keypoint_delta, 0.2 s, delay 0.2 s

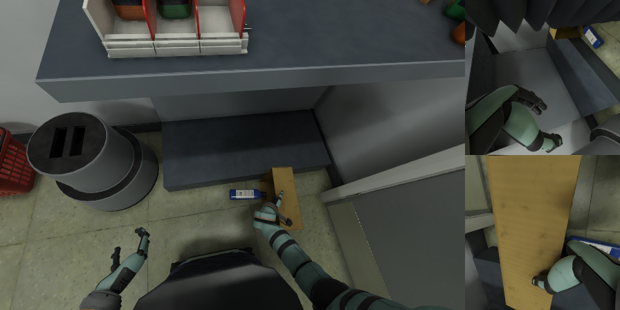R 296 783 151, 62 10 78, -3 99 -10, 0, tips 11 33 104, 14 44 104, 1 44 105. L -205 511 -28, -46 65 60, -78 3 -63, 45, tips 13 -10 104, 17 -68 106, 3 -69 105. Base. Head -11 38. Camera 1037, 9 92 39, 100 -10 0

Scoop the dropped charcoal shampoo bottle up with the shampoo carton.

R496493499500493499500493500t505522490i503486493m502491495 L500500500503500502496500497t500500500i500500500m500500500 B500500500
